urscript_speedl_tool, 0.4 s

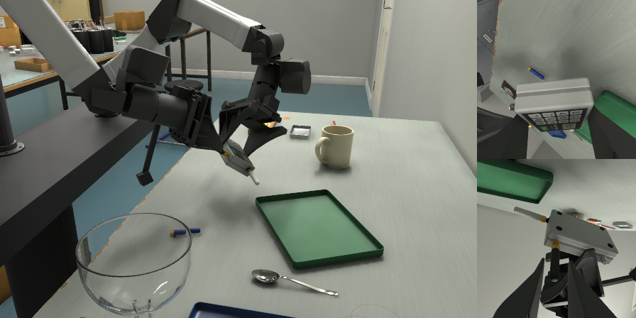R -47 301 796, 82 37 44, -48 4 87, 27. L -13 337 866, -28 72 -63, 71 60 36, 65. Camera 448, 0 38 92, 100 0 0

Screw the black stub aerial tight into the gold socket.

speedl(in_tool([0.006, 0.000, -0.002, -0.52, 0.03, -1.93]), a=5) # right
rq_move(162) # right
speedl(in_tool([0.000, 0.000, 0.000, 0.00, 0.00, 0.00]), a=5) # left
rq_move(71) # left
